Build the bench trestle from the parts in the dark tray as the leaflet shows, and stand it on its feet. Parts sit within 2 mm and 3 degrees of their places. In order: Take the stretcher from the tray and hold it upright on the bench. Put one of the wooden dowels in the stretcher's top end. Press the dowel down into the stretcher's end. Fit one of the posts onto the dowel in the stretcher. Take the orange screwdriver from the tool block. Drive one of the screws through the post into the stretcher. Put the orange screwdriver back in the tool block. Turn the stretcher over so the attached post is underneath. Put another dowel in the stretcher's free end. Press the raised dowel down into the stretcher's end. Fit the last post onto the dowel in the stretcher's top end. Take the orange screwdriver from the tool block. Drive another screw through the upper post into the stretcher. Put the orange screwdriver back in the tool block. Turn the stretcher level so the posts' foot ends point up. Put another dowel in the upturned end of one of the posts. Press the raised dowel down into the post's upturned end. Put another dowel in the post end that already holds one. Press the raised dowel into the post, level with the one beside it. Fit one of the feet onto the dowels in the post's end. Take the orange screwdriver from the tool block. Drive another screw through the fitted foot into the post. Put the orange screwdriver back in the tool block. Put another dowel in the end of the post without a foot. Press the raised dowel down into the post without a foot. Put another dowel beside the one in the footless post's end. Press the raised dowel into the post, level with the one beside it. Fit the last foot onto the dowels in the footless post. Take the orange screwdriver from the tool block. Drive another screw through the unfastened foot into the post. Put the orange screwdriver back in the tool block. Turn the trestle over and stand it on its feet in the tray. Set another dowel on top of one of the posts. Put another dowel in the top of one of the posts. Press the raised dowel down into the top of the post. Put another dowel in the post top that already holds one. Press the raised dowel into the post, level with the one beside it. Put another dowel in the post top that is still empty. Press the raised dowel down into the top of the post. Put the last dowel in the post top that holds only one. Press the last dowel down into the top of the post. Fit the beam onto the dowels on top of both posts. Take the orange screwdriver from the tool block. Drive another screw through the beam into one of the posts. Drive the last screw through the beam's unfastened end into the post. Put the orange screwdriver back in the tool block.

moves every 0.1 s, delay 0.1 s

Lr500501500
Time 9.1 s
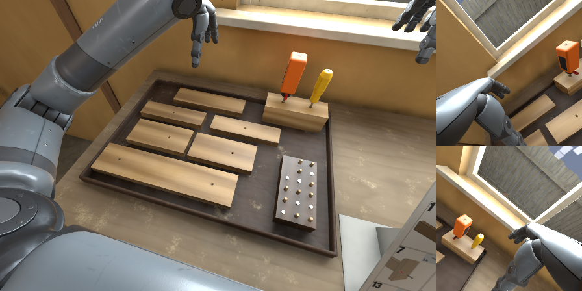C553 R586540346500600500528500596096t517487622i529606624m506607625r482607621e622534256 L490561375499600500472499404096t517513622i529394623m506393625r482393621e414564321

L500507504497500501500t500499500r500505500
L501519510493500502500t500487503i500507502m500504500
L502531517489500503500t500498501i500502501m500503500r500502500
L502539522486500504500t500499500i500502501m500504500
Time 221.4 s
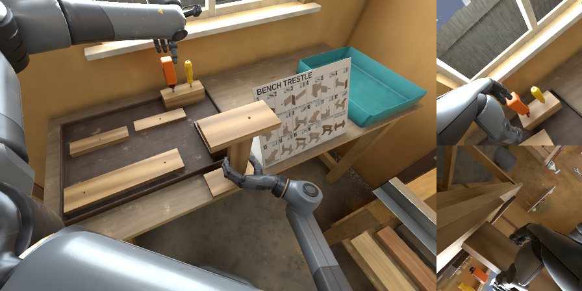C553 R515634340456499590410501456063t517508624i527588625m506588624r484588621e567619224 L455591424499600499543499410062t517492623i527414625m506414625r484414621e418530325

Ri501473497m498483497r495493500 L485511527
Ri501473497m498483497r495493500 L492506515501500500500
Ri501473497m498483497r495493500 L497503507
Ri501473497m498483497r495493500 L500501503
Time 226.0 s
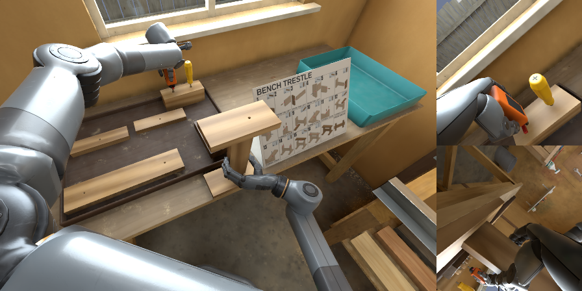C553 R514634340456499590410501456063t517508624i527588625m506588624r484588621e567619224 L446623438500600498539498408035t516480623i526429625m506428625r486437621e433550332

Ri501473497m498483497r495493500 L500500499
Ri501473497m498483497r495493500 L500496500
Ri501473497m498483497r495493500 L500488500
Ri501473497m498483497r495493500 L500477500
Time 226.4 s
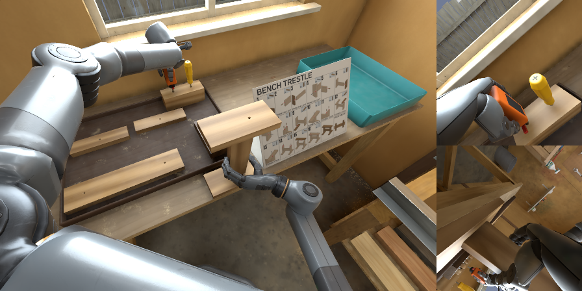C553 R515634340456499590410501456063t517508624i527588625m506588624r484588621e567619223 L446622438500600498539498408035t516480623i526429625m506428625r486437621e433550331

Ri501473497m498482497r495493500 L500468500
Ri501473497m498483497r495493500 L500462500498500500500
Ri501473497m498483497r495493500 L500463500
Ri501473497m498483497r495493500 L501466500e499483499
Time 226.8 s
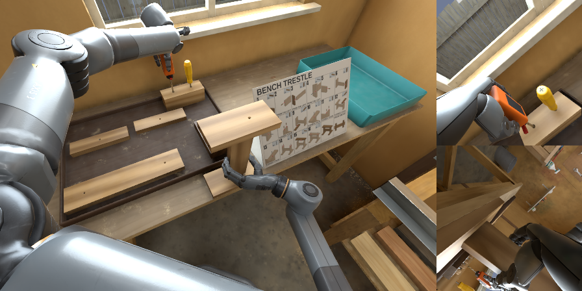C553 R515634340456499590410501456063t517508624i527588625m506588624r484588621e567619223 L446609439500600497539497408035t516480623i526429625m506428625r486437621e431545331

Rt507548487i501473497m498482497r495493500 L500471500e499485498
Ri501473497m498483497r495493500 L500476501e501489499
Ri501473497m498483497r495493500 L505485495500502500500e493491498
Ri501473497m498483497r495493500 L514495485501505500500e481489494
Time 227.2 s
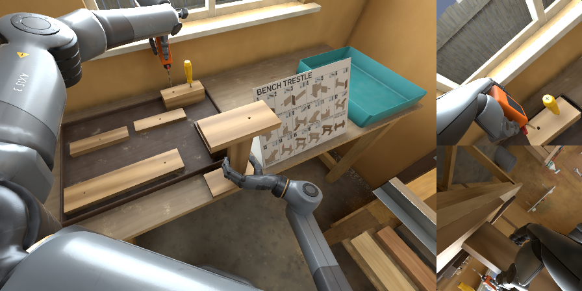C553 R514634340456499590410501456063t517508624i527588625m506588624r484588621e567619224 L446598439500600496539497408035t515481623i526430625m506429625r486437621e430539331

Ri501473497m498483497r495493500 L523503474501509500500e473488489
Ri501473497m498483497r495493500 L530506466500512499500e472490487
Ri501473497m498483497r495493500 L533506462500514499500e474493487
Ri501473497m498483497r495493500 L534505461500514500500e479492488
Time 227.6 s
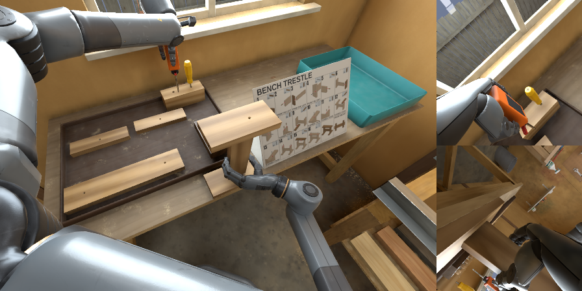C553 R515634340456499590410501456063t517508624i527587625m506588624r484588621e567619224 L455599429500600498528498404035t515481623i526430625m506429625r486437621e420534327

Ri501473497m498483497r495493500 L535503461500514500500e483493489
Ri501473497m498483497r495493500 L535502461500514499500t506459485i498529489e487493491
Ri501473497m498483497r495493500 L534504461500514499500
Ri501473497m498483497r495493500 L535507461501514500500
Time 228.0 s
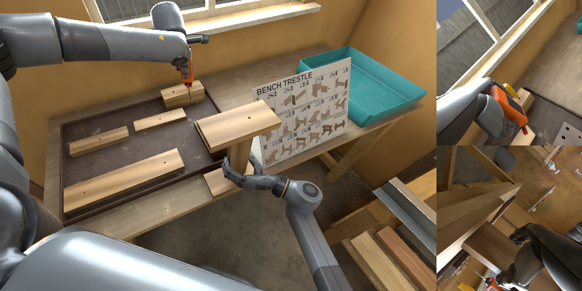C553 R514634340456499590410501456063t517508624i527588625m506588624r484588621e567619224 L472600410500600499505499400035t515481623i526430625m506429625r486437621e412531322

Ri501473497m498483497r495493500 L535510461501514500500
Ri501473497m498483497r495493500 L534513462500514499500
Ri501473497m498483497r495493500 L528513468500512499500
Ri501473497m498483497r495493500 L520510478500508500500
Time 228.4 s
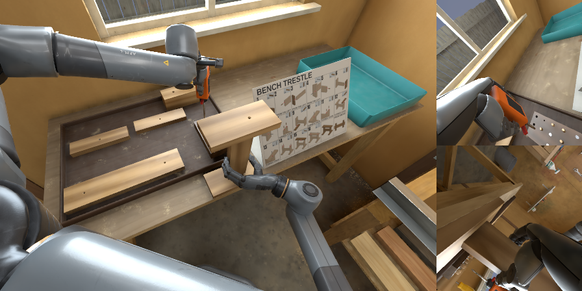C553 R514634340456499590410501456063t517508624i527588625m506588624r484588621e567619224 L487605393500600500484500401035t515481623i526430625m506429625r486437621e409532320

Ri501473497m498483497r495493500 L512506487499505500500e501501501
Ri501473497m498483497r495493500 L506503494e502498501
Ri501473497m498483497r495493500 L503500498500501500500e500499500
Ri501473497m498483497r495493500 L501499499e500500500
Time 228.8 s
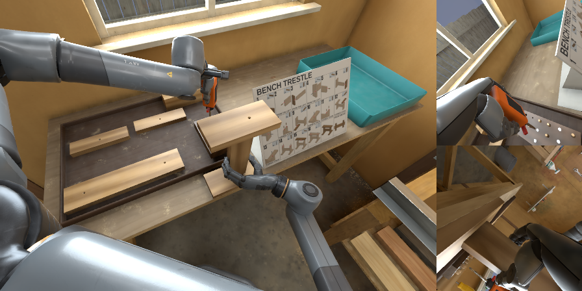C553 R514634340456499590410501456063t517508624i527588625m506588624r484588621e567619224 L491608388500600500478500402035t515481623i526430625m506429625r486437621e410533320

Ri501473497m498483497r495493500 Le500500500
Ri501473497m498483497r495493500
Ri501473497m498483497r495493500 Lt507459485
Ri501473497m498483497r495493500
Ri501473497m498483497r495493500
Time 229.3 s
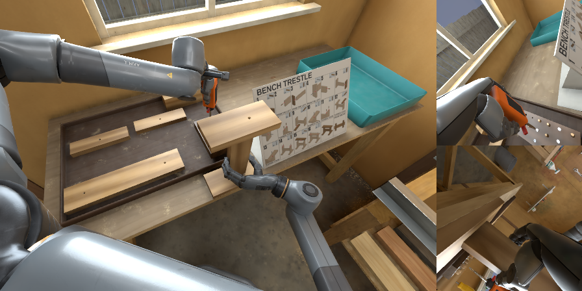C553 R515634340456499590410501456063t517508624i527588625m506588624r484588621e567619224 L491608388500600500478500403035t516481623i526430625m506429625r486437621e410533320

Ri501473497m498483497r495493500 L500501500500500499500
Ri501473497m498483497r495493500 L499504499501500499500
Ri501473497m498483497r495493500 L497506499501500499500
Ri501473497m498483497r495493500 L497507499501500498500
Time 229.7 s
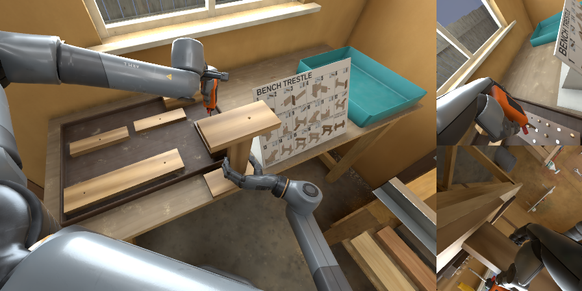C553 R514634340456499590410501456063t517508624i527588625m506588624r484588621e567619224 L491609388501600501478501403035t516481623i526430625m506429625r486437621e409534320

Ri501473497m498483497r495493500 L497506499
Ri501473497m498483497r495493500 L499503500
Ri501473497m498483497r495493500 L500502501
Ri501473497m498483497r495493500 L500503500
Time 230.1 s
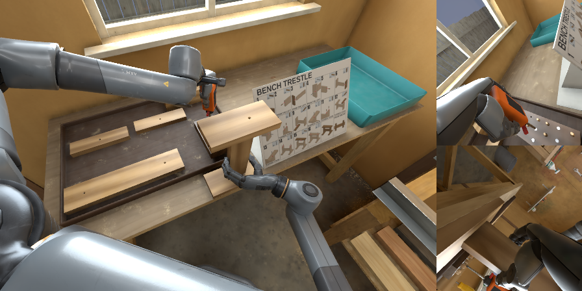C553 R515634340456499590410501456063t517508624i527588625m506588624r484588621e567619224 L490611387503600502478502403035t516481623i526430625m506429625r486437621e408535320

Ri501473497m498483497r495493500 L500503500
Ri501473497m498483497r495493500 L500503500
Ri501473497m498483497r495493500 L500504500
Ri501473497m498483497r495493500 L500505500
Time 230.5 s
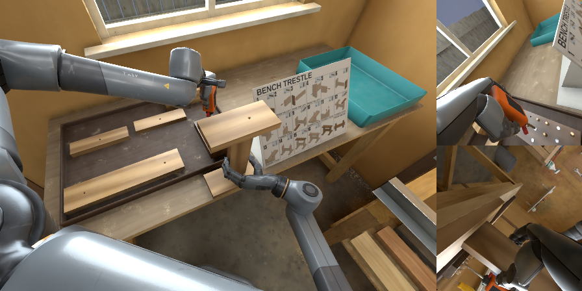C553 R515634340456499590410501456063t517508624i527588625m506588624r484588621e567619224 L490613387503600502478503403035t516481623i526430625m506429625r486437621e408536320

Ri501473497m498483497r495493500 L501505500
Ri501473497m498483497r495493500 L500505500500500500500
Ri501473497m498483497r495493500
Rt506548487i501473497m498483497r495493500
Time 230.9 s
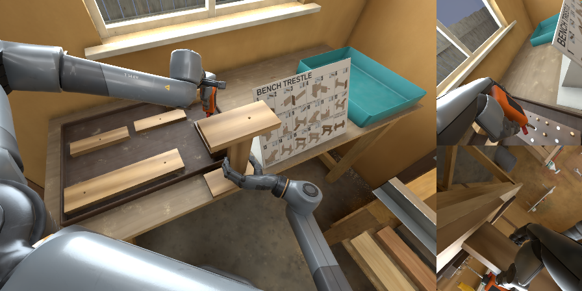C553 R515634341456499590410501456063t517508624i527587625m506588624r484588621e567619224 L490613388503600502478503403035t516481623i526430625m506429625r486437621e408537320

Ri501473497m498483497r495493500 L500504500
Ri501473497m498483497r495493500
Ri501473497m498483497r495493500 L500501500
Ri501473497m498483497r495493500 L500498500
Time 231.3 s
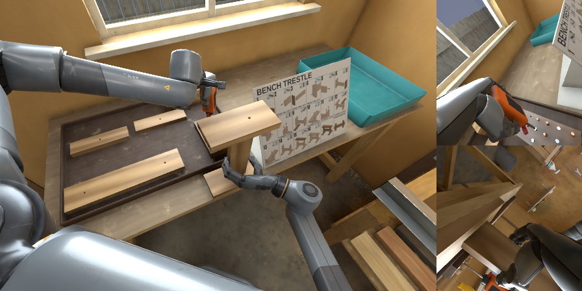C553 R515634340456499590410501456063t517508624i527587625m506588624r484588621e567619224 L490613388503600503478503403035t516481623i526430625m506429625r486437621e408537320

Ri501473497m498483497r495493500 L500493500e500494499
Ri501473497m498483497r495493500 L500487500e499492498
Ri501473497m498483497r495493500 L500482500e498491497
Ri501473497m498483497r495493500 L500478500e499489497
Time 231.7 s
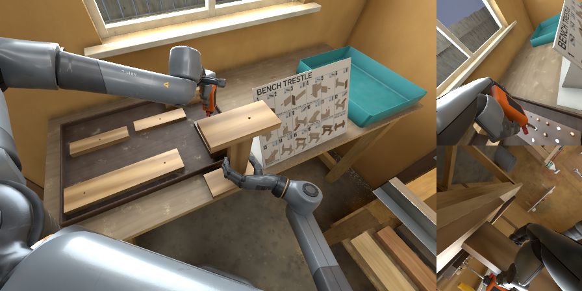C553 R514634340456499590410501456063t517508624i527588625m506588624r484588621e567619223 L490611387503600502478503403035t517481623i526430625m506429625r486437621e408535319

Ri501473497m498483497r495493500 L501476500
Ri501473497m498483497r495493500 L501477500
Ri501473497m498483497r495493500 L500482500
Ri501473497m498483497r495493500 L500489500
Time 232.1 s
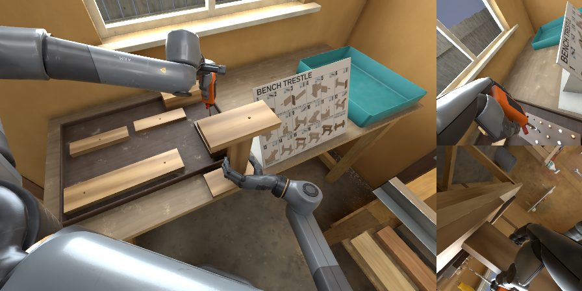C553 R514634340456499590410501456063t517508624i527588625m506588624r484588621e567619224 L490602387503600502478503403035t517481623i526430625m506429625r486437621e407530318

Ri501473497m498483497r495493500 L500496500
Ri501473497m498483497r495493500 L500498501
Ri501473497m498483497r495493500
Ri501473497m498483497r495493500
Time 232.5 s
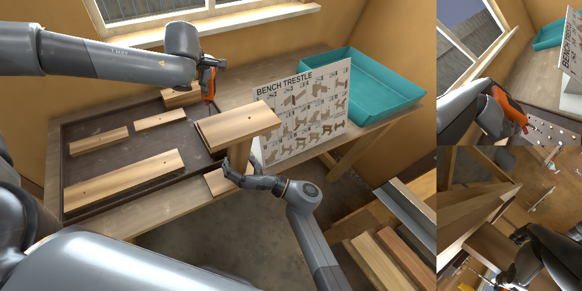C553 R514634340456499590410501456063t517508624i527588625m506588624r484588621e567619224 L490599387503600502478503403035t517481623i526430625m506429625r486437621e407529318

Ri501473497m498483497r495493500
Ri501473497m498483497r495493500 L502492497500502500500
Ri501473497m498483497r495493500 L504478493500504500500
Ri501473497m498483497r495493500 L506463489500506500500
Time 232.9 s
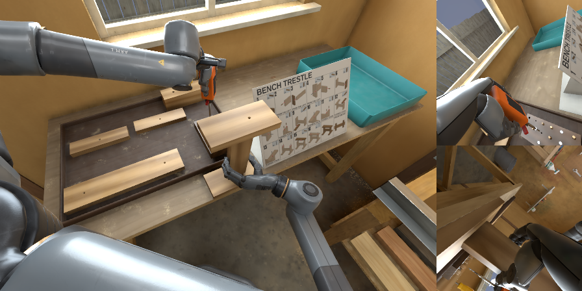C553 R514634340456499590410501456063t517508624i527587625m506588624r484588621e567619224 L490599387503600502477503403035t517481623i526430625m506429625r486437621e406529317

Ri501473497m498483497r495493500 L508454487500507500500
Ri501473497m498483497r495493500 L510449485500508500500e497480490
Ri501473497m498483497r495493500 L509447484500509501500e498479490
Ri501473497m498483497r495493500 L510447484500509501500e499481491
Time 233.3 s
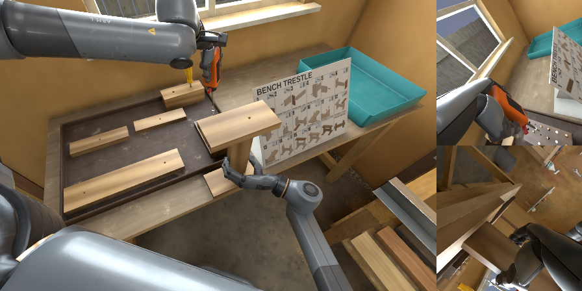C553 R515634340456499590410501456063t517508624i527587625m506588624r484588621e567619224 L494580382503600502467503406035t517481623i526430625m506429625r486437621e404522313

Ri501473497m498483497r495493500 L510448483499509500500
Ri501473497m498483497r495493500 L511448482499509500500
Ri501473497m498483497r495493500 L512449480499509501500
Ri501473497m498483497r495493500 L515452477500509501500
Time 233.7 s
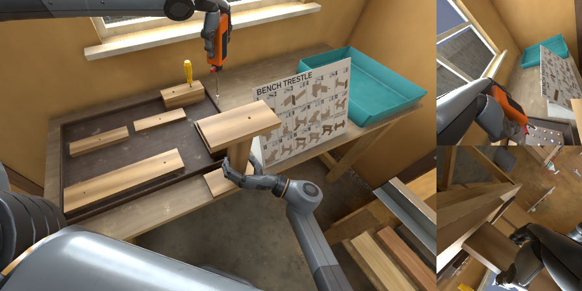C553 R514634340456499590410501456063t517508624i527587625m506588624r484588621e567619224 L498558374503600501454503411035t517481623i526430625m506429625r486437621e404515310

Ri501473497m498483497r495493500 L517455474500509500500
Ri501473497m498483497r495493500 L519461469499509500500e508484497
Ri501473497m498483497r495493500 L523470463499510501500
Ri501473497m498483497r495493500 L526481459500510501500
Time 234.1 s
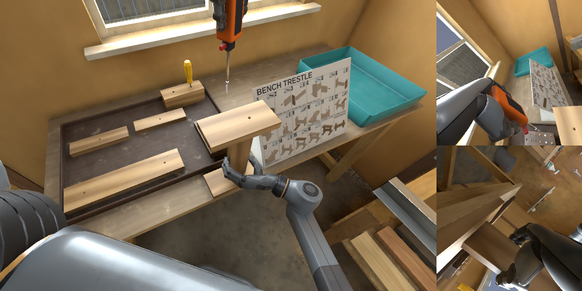C553 R514634340456499590410501456063t517508624i527587625m506588624r484588621e567619224 L505538363503600501442502418035t517481623i526430625m506429625r486437621e407509309

Ri501473497m498483497r495493500 L528493457500510500500
Ri501473497m498483497r495493500 L523503464499508500500
Ri501473497m498483497r495493500 L514511478499505500500
Ri501473497m498483497r495493500 L507512490499503500500
